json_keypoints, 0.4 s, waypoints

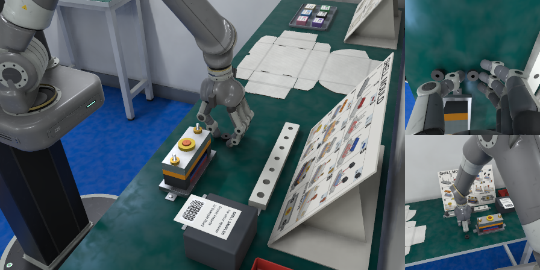R 506 227 25, 7 1 -100, 100 6 7, 31, tips 0 -29 176, 30 25 178, 0 25 178, -30 24 178. Camera 870 -525 670, -40 68 -61, 88 47 -5
{"arm": {"points": [497.6, 226.5, 145.2, 480.9, 225.8, 23.7, 531.3, 228.8, 27.3], "thumb": [0.0, -28.8, 175.6], "index": [30.3, 25.5, 177.7], "middle": [0.0, 25.1, 177.8], "ring": [-30.3, 23.9, 177.9]}}

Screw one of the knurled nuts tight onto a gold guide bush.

{"arm": {"points": [498.1, 226.2, 141.1, 494.0, 226.2, 20.4, 521.4, 227.8, 22.6], "thumb": [0.0, -8.1, 168.6], "index": [30.3, 15.1, 174.7], "middle": [0.0, 13.9, 174.8], "ring": [-30.3, 12.7, 174.9]}}
